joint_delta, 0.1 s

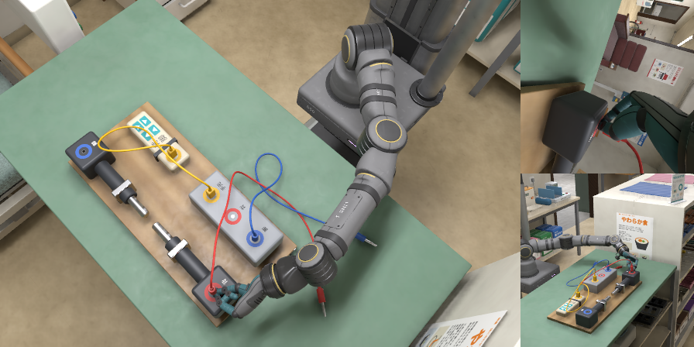R joints -52 88 -96 45 45 46 -17, 701 156 92, 31 -81 -50, 93 37 -1, 0, tips 14 39 103, 14 45 105, 6 38 53. Torso joints 482. Base. Camera 739 295 996, -29 -27 -92, -70 71 1

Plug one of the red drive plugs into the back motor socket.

R503493503496500505495501t503524486i506474484m500500500 B500500500
